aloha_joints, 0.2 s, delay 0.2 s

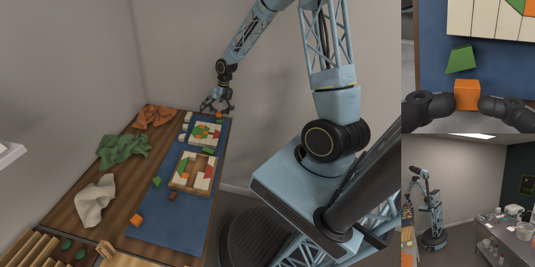R joints 18 30 11 120 -9 29 -39, 616 -84 74, 4 2 -100, 79 61 4, 22, tips 0 -25 158, 30 112 167, 0 20 160, -30 112 167. Torso joints 514. Camera 16 606 687, 56 -51 -65, -66 -75 3
[0.320, 0.524, 0.191, 2.098, -0.150, 0.501, -0.684, 0.14, 0.000, -0.025, 0.158, 0.030, 0.112, 0.167, 0.000, 0.020, 0.160, -0.030, 0.112, 0.167, 0.514]

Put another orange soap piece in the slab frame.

[0.067, 0.436, 0.073, 2.211, -0.062, 0.463, -0.218, 0.04, 0.000, -0.022, 0.157, 0.030, 0.106, 0.171, 0.000, 0.016, 0.158, -0.030, 0.107, 0.170, 0.514]
